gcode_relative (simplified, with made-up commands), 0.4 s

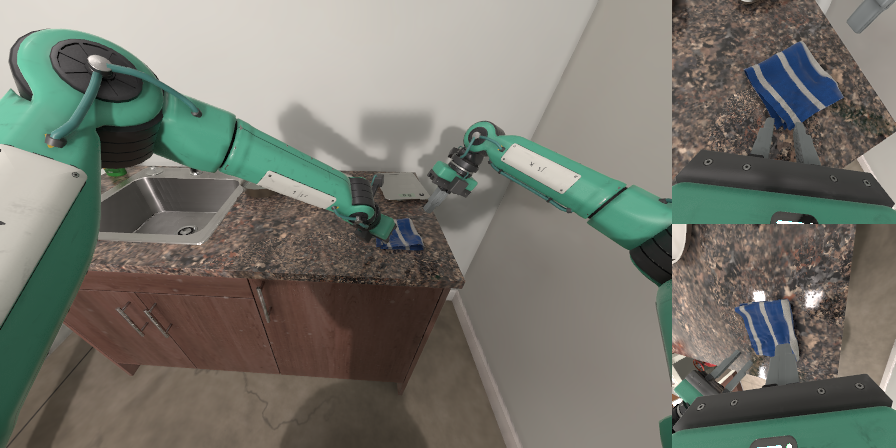R 686 -310 1008, 1 41 -91, -4 -91 -41, 0. L 631 -162 958, 40 -41 -82, -70 -72 2, 28. Camera 142 -9 1381, 79 -5 -61, -7 -100 0

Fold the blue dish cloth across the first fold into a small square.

T1 G91 G1 X0.2 Y0.3 Z-0.1
T2 G91 G1 X3.6 Y-12.2 Z-4.7 A0.2 B-1.2 C15.5 S27.7
